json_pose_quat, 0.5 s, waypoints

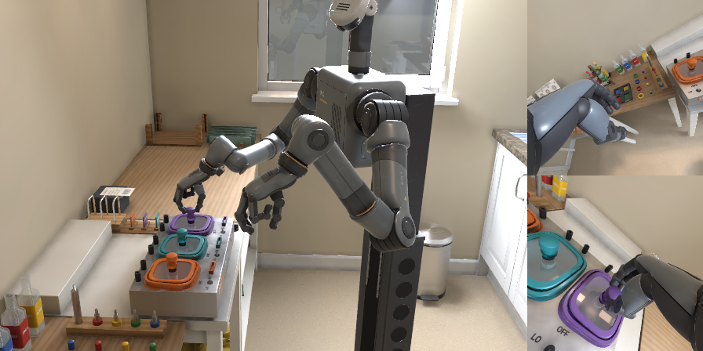R 524 -173 1013, 0 1 -100, 97 -22 0, 24, tips 16 27 123, 25 68 125, 6 68 124, -13 41 60. L 454 436 1240, 0 -1 -100, -100 -1 0, 36, tips 17 -20 124, 26 -73 124, 6 -73 124, -13 -40 67. Base. Camera 734 1464 1767, -25 -90 -36, -96 26 1
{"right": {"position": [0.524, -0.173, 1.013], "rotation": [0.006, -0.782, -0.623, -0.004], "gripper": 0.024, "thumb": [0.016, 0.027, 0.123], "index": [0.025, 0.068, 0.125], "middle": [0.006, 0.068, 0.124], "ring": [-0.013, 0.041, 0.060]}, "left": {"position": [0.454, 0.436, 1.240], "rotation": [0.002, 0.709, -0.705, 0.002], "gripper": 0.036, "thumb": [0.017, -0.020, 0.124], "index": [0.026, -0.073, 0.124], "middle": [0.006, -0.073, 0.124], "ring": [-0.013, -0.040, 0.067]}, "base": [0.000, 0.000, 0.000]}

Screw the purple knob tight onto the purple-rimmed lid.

{"right": {"rotation": [0.002, -0.762, -0.648, -0.001], "gripper": 0.032, "thumb": [0.017, 0.023, 0.123], "index": [0.025, 0.071, 0.125], "middle": [0.006, 0.072, 0.125]}, "left": {"gripper": 0.037, "thumb": [0.016, -0.021, 0.124], "middle": [0.006, -0.074, 0.124]}, "base": [0.000, 0.000, 0.001]}
